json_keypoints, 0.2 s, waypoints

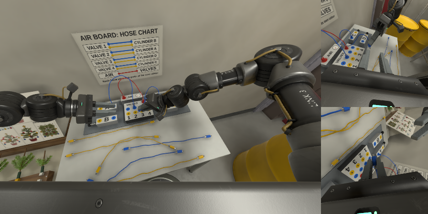R 466 96 187, 13 80 -58, -9 59 80, 14. L 409 206 261, 30 -84 -44, -94 -34 1, 28. Base. Head 0 53. Camera 125 0 649, 61 0 -80, 0 -100 0
{"right": {"points": [450.9, -1.0, 256.1, 467.9, 85.7, 173.1, 465.0, 105.5, 200.0]}, "left": {"points": [373.2, 307.8, 314.4, 386.8, 198.4, 261.4, 431.5, 214.6, 260.8]}, "base": [0.0, 0.0, 0.000], "head": [0.002, 0.919]}

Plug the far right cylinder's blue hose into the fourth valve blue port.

{"right": {"points": [447.7, -11.5, 275.4, 493.0, 73.8, 203.4, 485.1, 86.7, 216.5]}, "left": {"points": [373.1, 308.0, 313.6, 386.8, 198.6, 260.6, 431.4, 214.8, 260.0]}}
